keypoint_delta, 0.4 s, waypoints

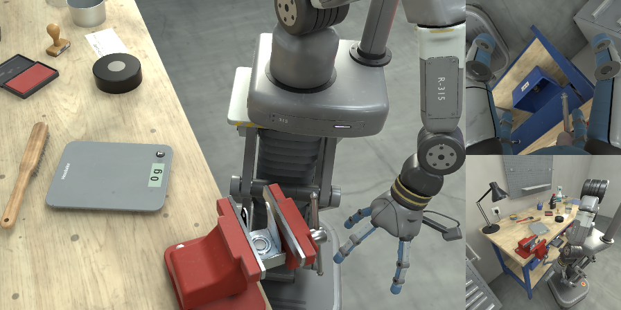R 253 719 451, -27 94 -21, -90 -32 -29, 126, tips 0 -73 123, 73 0 123, 0 67 126, -73 0 123. Camera 1631, 2 73 69, 100 -2 0

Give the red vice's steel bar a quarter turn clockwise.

R506470503501501501501501501t500500500i499500500m500506498r501500500
